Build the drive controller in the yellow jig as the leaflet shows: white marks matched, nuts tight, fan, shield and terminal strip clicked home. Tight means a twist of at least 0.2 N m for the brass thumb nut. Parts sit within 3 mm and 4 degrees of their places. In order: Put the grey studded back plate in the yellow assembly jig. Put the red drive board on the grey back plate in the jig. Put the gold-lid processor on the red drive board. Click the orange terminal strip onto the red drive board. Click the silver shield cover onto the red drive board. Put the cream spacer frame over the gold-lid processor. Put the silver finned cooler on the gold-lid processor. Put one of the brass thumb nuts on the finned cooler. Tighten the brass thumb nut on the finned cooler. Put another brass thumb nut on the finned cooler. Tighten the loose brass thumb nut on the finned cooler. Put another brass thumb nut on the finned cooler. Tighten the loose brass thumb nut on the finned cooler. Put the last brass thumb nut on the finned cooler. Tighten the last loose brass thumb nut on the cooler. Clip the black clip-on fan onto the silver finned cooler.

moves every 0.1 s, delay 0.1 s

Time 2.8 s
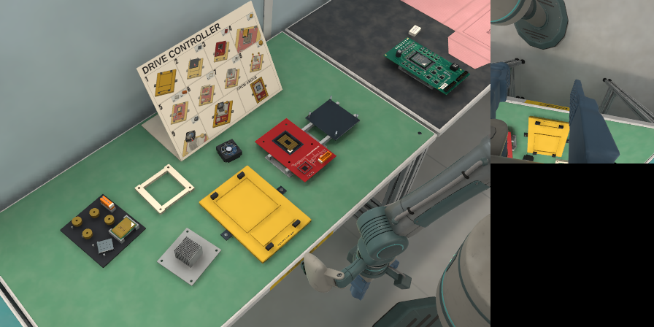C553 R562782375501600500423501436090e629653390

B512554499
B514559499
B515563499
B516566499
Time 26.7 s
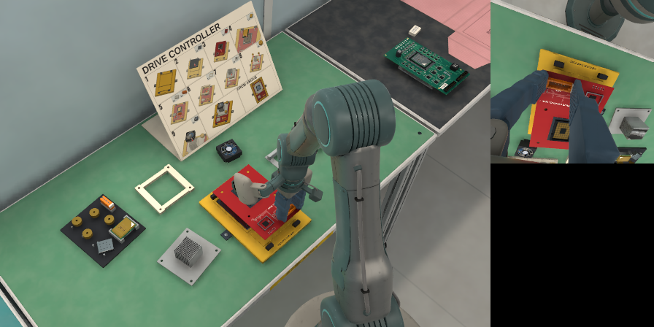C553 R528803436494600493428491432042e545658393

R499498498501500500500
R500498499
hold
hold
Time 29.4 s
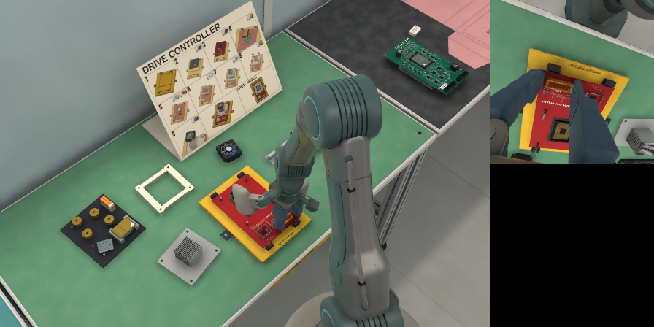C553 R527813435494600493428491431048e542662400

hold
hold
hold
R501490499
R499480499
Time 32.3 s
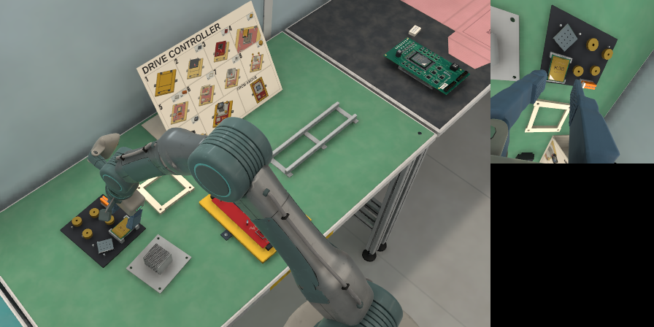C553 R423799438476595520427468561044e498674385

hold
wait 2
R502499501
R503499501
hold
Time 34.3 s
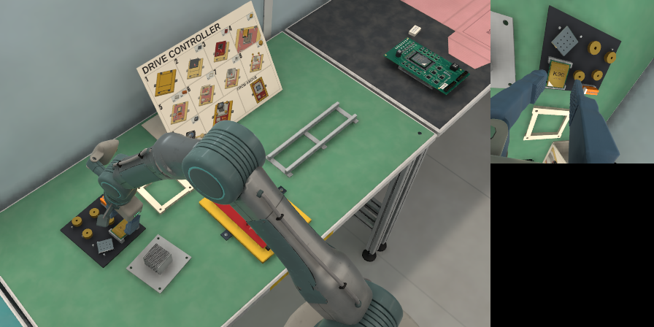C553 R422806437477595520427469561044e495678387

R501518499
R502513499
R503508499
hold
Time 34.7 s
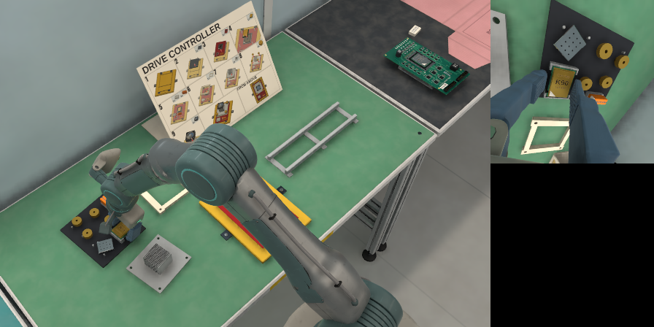C553 R422812437476595519427470561044e492681388

R502500499
hold
R501498499500500500485
hold
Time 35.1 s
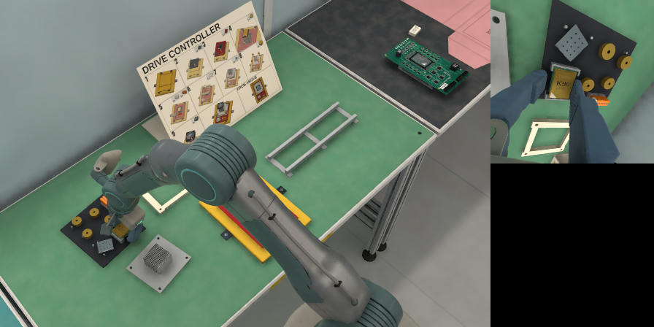C553 R422812437476595519427470561041e492681388

hold
hold
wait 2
R501489500500500500504
R503478501500501500500
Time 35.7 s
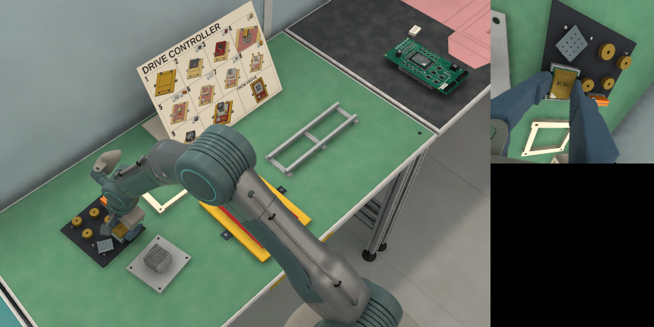C553 R422812437477595519427470561036e493681388

R514473503500507499500
R527475506499514498500
R542484510498522498500
R553494513498529497500
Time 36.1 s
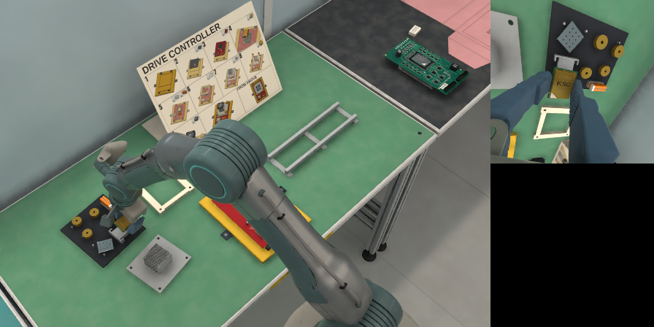C553 R429802438481596521436471571036e500673386

R558499514497532496500
R559498514497532496500
R559498513497532497500
R558498513496532497500
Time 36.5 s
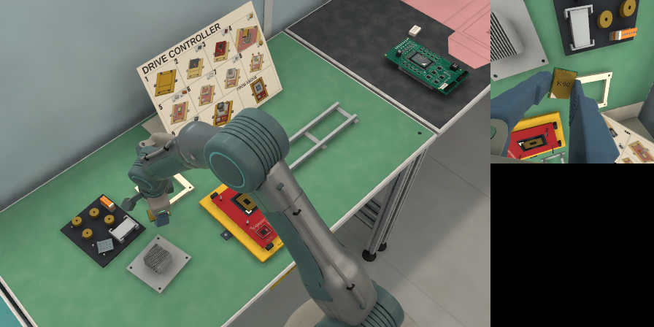C553 R454801444495597523474476594036e508669388

R558499513496531497500
R558499513496531498500
R558499512495532499500
R557498512495532499500
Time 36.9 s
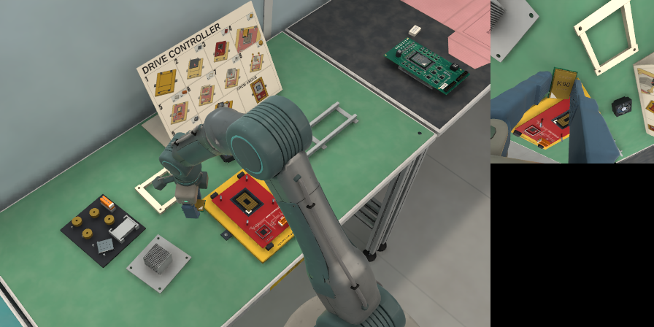C553 R478801450506598516519483597036e517666393

R557498512495532499500
R555499511496531500500
R547504510497526500500
R537510507497520500500
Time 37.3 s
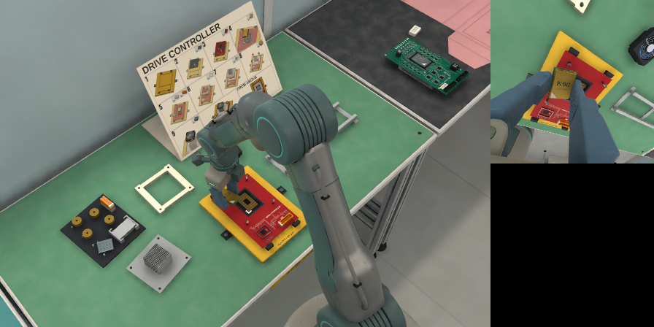C553 R501801455511599505561489578036e527665398

R521513504498512500500
R508512501
R501506499
hold
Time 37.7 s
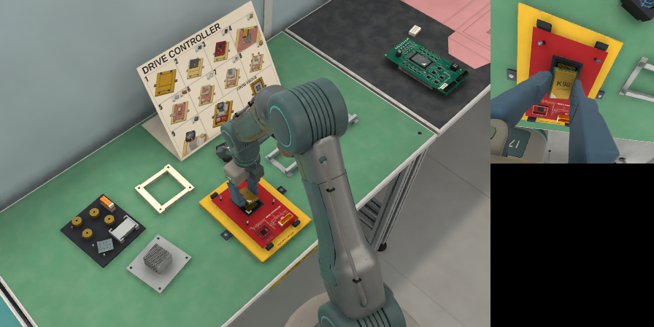C553 R509807457511599501572491569036e528668403

hold
hold
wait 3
R499499498
hold
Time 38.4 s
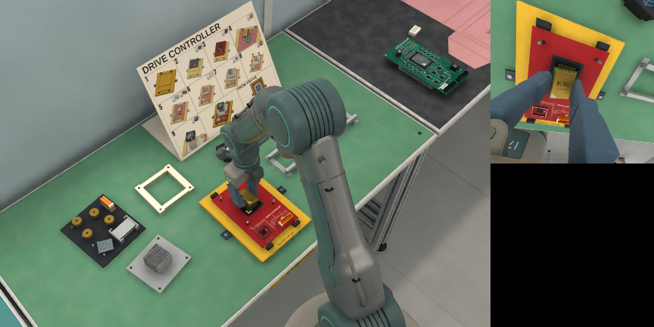C553 R509807456511599501572491569036e528668403

hold
hold
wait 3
R500504500
R501509501499500501500
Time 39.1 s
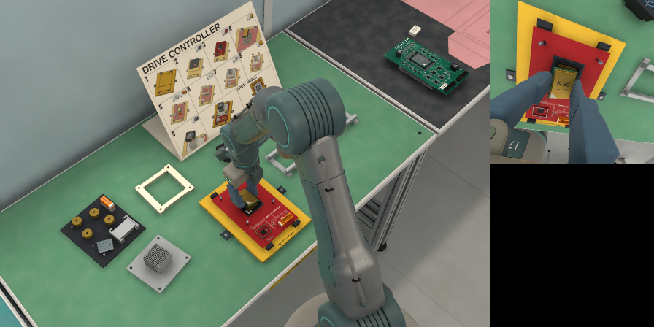C553 R509808456511599501572491569036e528668403

R501509501
R501506500500500501500
R499502499
R498500500
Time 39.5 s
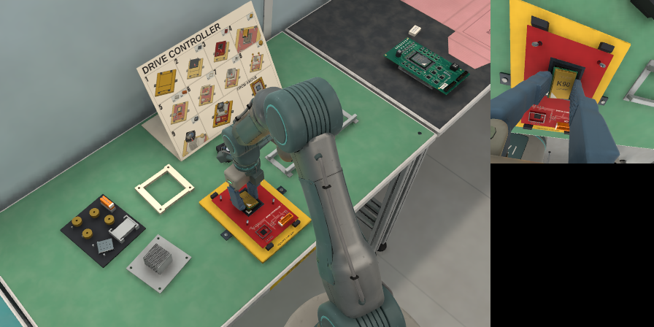C553 R509811457510600501572492569036e528670406

R499499500502500501500
R500500500503500503500
R500500501503500503500
R501500501503500502500
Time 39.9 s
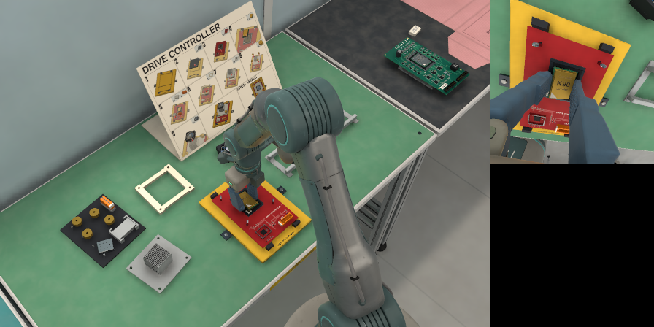C553 R509812457507600504572492569036e528670405

hold
R501499500
R501499500500500501500
hold
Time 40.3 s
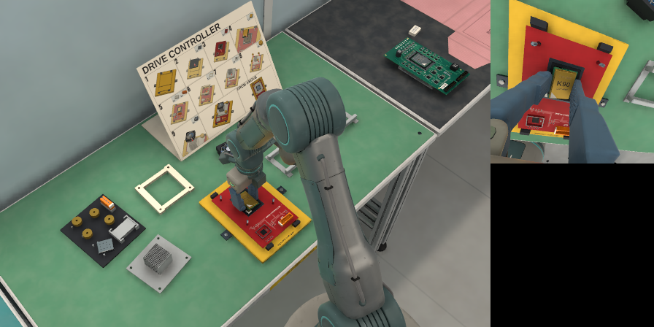C553 R509812457506600505572492569036e529669405

hold
hold
R500499500500500500510
R500499500500500500507
hold
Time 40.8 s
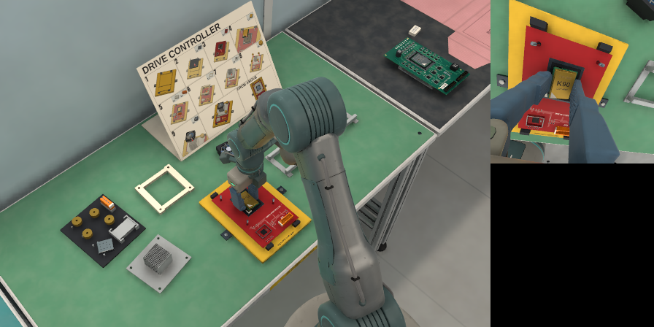C553 R509812458505600505572493569044e529669405

hold
hold
hold
R501498499
R502498500
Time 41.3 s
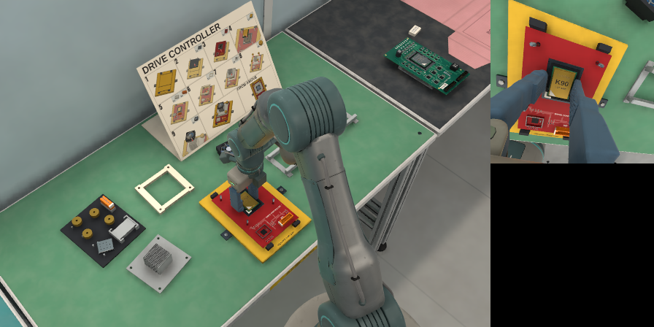C553 R509812458506600505572493569043e529669405

hold
hold
hold
R500489499
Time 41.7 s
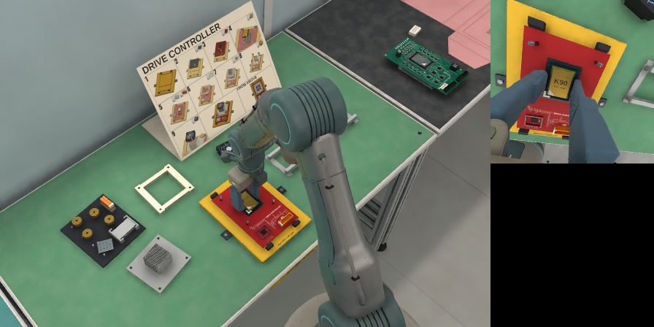C553 R509812458505600505572493569043e529669405

R498479499500497500505
R490476498500485500500
R480481497500471500500
R472489496500460500500
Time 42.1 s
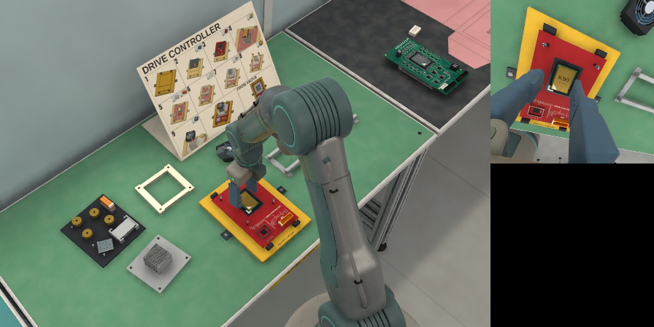C553 R505803458504600506555493583048e530665400

R469495496500455500500
R468498496500454500500
R468498496499454500500
R468498496499453500500
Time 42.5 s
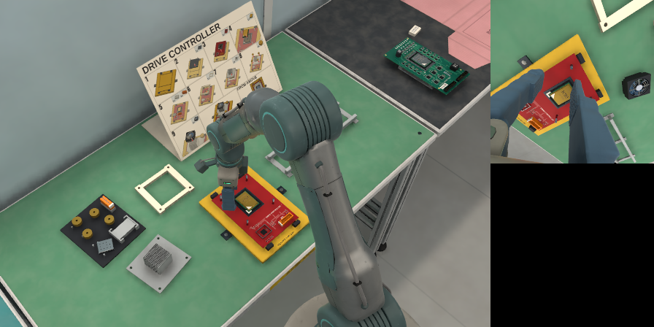C553 R492802456500600506490494599048e525666399

R469497495499453500500
R469497495500453500500
R469498495500454501500
R469498496499454501500
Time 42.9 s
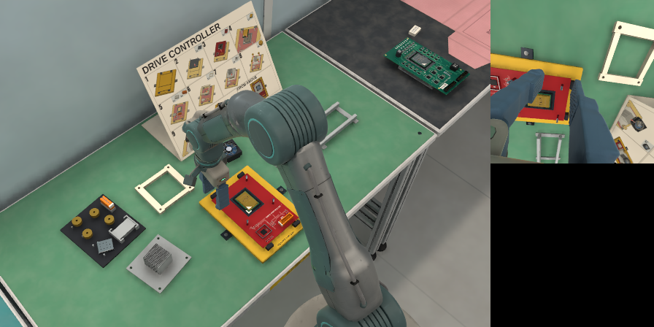C553 R478802455497600504428495569048e519669398

R469497496499453500500
R469498496500453500500
R469498496500453500500
R469498495500454500500
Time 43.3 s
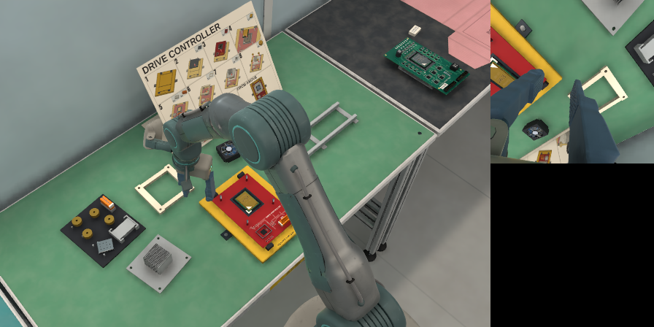C553 R464801453497600501400497506048e512673399

R469497496500454500500
R470497495500453500500
R470498496500453500500
R470498496501454500500
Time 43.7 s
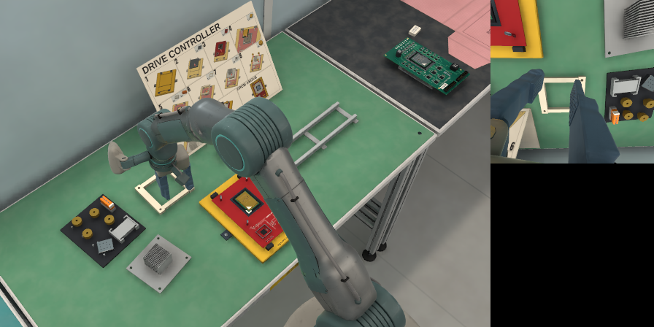C553 R451801452498600498420498440048e505678399

R469498496501454500500
R470497496501453499500
R470497496500453499500
R470498496500454500500
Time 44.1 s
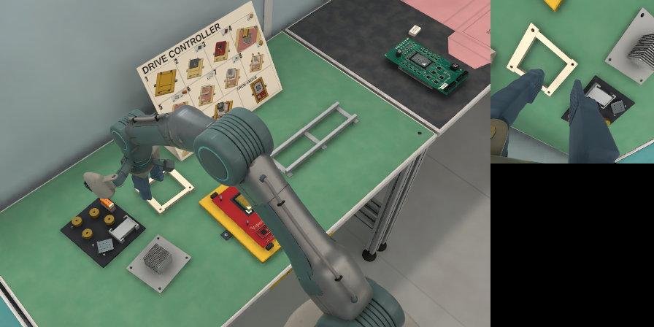C553 R437800450500600499478499402048e497684398

R470498497501454500500
R471497497501453501500
R471497496501455501500
R474498496501460500500
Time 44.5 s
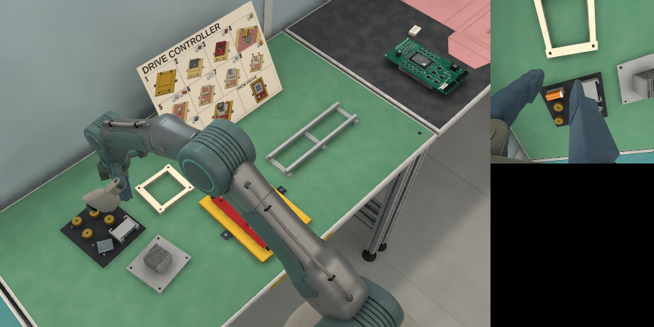C553 R424800449500600500546500411048e490691397

R478498497501466500500
R486499498500476500500
R492498499500486501500
R497498500500494501500
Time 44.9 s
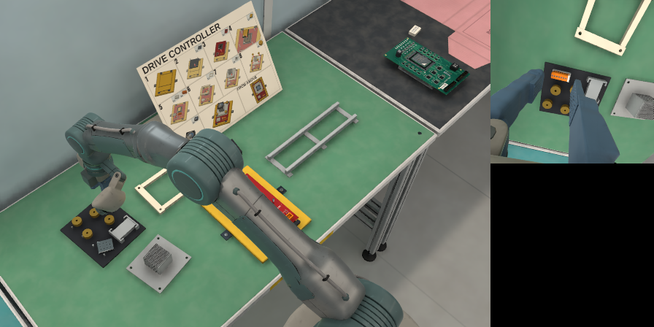C553 R416800448500600500576500435048e486695397

hold
R502499500500500500500
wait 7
R503498500
hold
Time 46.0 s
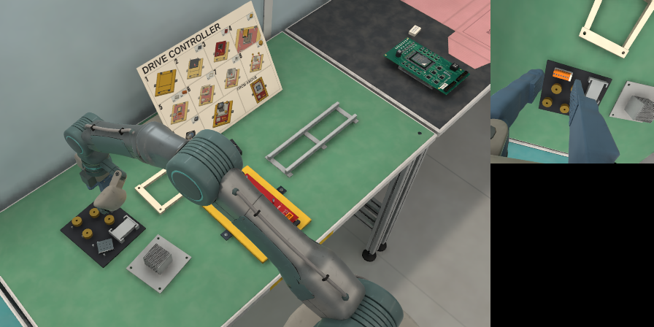C553 R416800448500600500577500436048e486695397

hold
hold
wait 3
R501505500
R501511500
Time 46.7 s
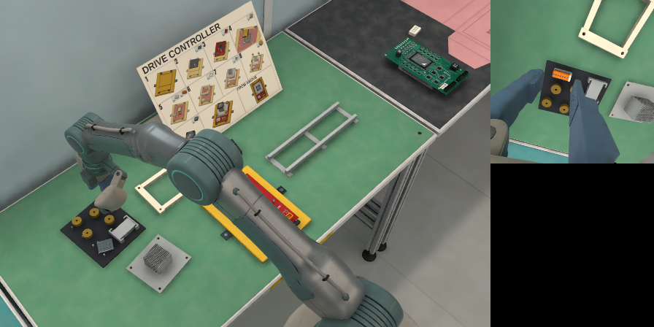C553 R416800449500600500577500436048e486696397

R501517500
R501519500500500499500
R501520500
R501518500
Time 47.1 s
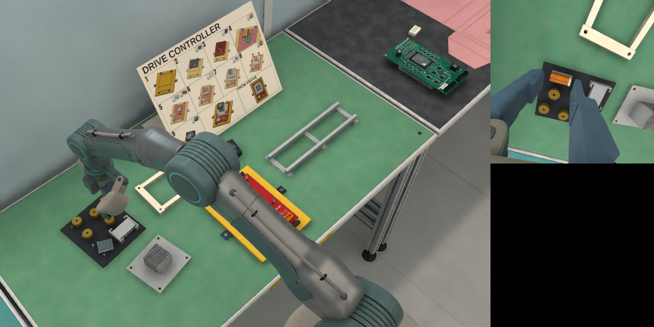C553 R416808449501600500577499436048e484701399

R501512501
R501506501
hold
R501499500
